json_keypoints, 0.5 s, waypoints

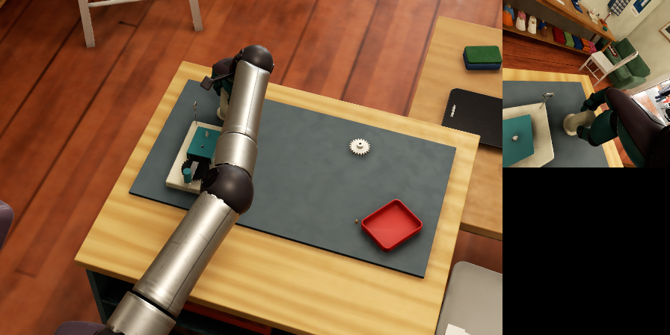R 794 91 77, 0 0 -100, 66 75 0, 27, tips 14 26 124, 23 68 125, 6 69 125, -10 43 56, -22 42 51. Base. Camera -435 -430 1555, 57 21 -80, 35 -94 0
{"arm": {"points": [793.7, 91.1, 196.6, 778.3, 73.5, 76.5, 809.7, 109.0, 76.6], "thumb": [14.5, 26.1, 124.1], "index": [23.5, 67.7, 125.1], "middle": [5.5, 69.1, 125.0], "ring": [-10.1, 43.2, 56.0], "little": [-21.9, 41.6, 50.8]}, "base": [0.0, 0.0, 0.000]}

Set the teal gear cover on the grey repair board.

{"arm": {"points": [794.2, 91.5, 196.6, 776.1, 70.9, 76.6, 812.6, 112.2, 76.6], "thumb": [14.5, 21.9, 124.1], "index": [23.4, 71.7, 125.1], "middle": [5.5, 73.1, 125.0], "ring": [-10.1, 40.0, 61.2], "little": [-21.9, 40.6, 54.9]}, "base": [0.0, 0.1, 0.000]}
